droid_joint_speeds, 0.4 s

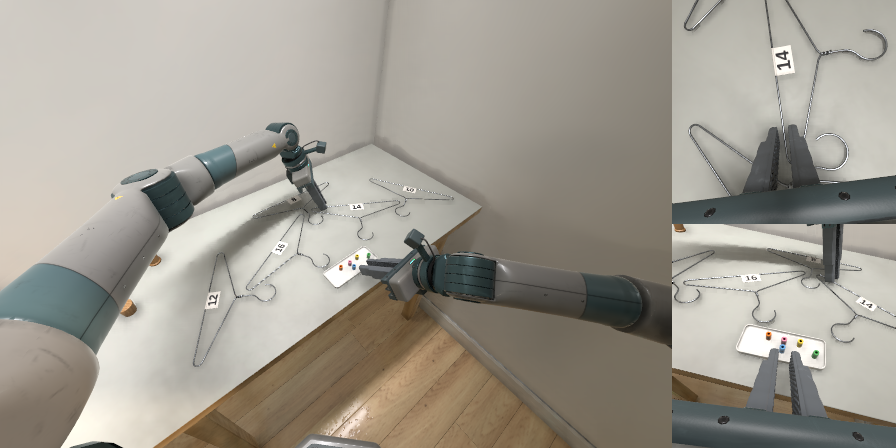R joints 60 44 -84 133 -150 55 47, 536 -26 51, 48 59 -64, 77 -63 0, 16. L joints 75 22 -77 56 -90 72 -47, 797 128 16, 9 -36 -93, -97 -24 0, 14. Torso joints 662. Base. Camera 137 9 589, 70 8 -71, 11 -99 0

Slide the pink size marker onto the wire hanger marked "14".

[0.03, -0.21, 0.02, -0.20, 0.04, 0.03, -0.03, 0.87, 0.00, 0.00, 0.00, 0.00, 0.00, 0.00, 0.00, 1.00, 0.000, 0.000, 0.000, 0.000]
